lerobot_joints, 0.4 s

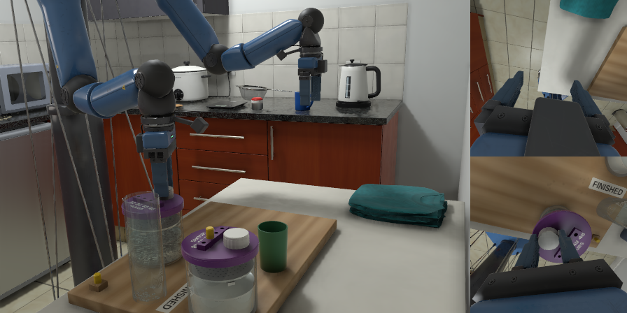R joints 19 7 98 0 -105 137, 456 -346 167, 0 -1 -100, 40 -91 1, 39. L joints 2 30 85 0 -115 -2, 595 230 280, 0 0 -100, 0 -100 0, 94. Torso joints 833. Base. Camera 996 -1082 456, -44 87 -25, 90 44 -4
{"right_j1.pos": 19.1, "right_j2.pos": 7.2, "right_j3.pos": 97.9, "right_j4.pos": -0.3, "right_j5.pos": -104.9, "right_j6.pos": 137.0, "right_grip.pos": 41, "left_j1.pos": 1.5, "left_j2.pos": 29.9, "left_j3.pos": 85.3, "left_j4.pos": 0.0, "left_j5.pos": -115.1, "left_j6.pos": -1.5, "left_grip.pos": 100, "t1.pos": 833.1, "forward.pos": 0.0, "left.pos": 0.0, "turn_left.pos": 0.0}

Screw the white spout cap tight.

{"right_j1.pos": 19.3, "right_j2.pos": 7.0, "right_j3.pos": 96.6, "right_j4.pos": 0.2, "right_j5.pos": -103.6, "right_j6.pos": 147.3, "right_grip.pos": 31, "left_j1.pos": 1.4, "left_j2.pos": 30.2, "left_j3.pos": 84.8, "left_j4.pos": -0.1, "left_j5.pos": -115.0, "left_j6.pos": -1.4, "left_grip.pos": 100, "t1.pos": 832.1, "forward.pos": 0.0, "left.pos": 0.1, "turn_left.pos": 0.0}
